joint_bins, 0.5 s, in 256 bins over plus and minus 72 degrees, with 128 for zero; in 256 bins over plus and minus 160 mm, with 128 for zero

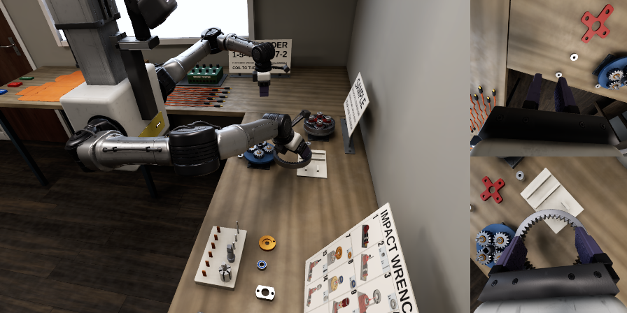R joints 105 16 -114 89 -84 38 16, 601 46 130, 31 47 -82, 84 -55 1, 85. L joints 122 70 -118 113 101 -89 50, 447 391 179, 0 0 -100, 18 -98 0, 26. Torso joints 425. Base. Camera 623 -770 727, -22 76 -61, 97 22 -8

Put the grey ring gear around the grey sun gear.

138 111 126 154 86 136 211 254 128 128 128 128 128 128 128 70 128 128 128 128
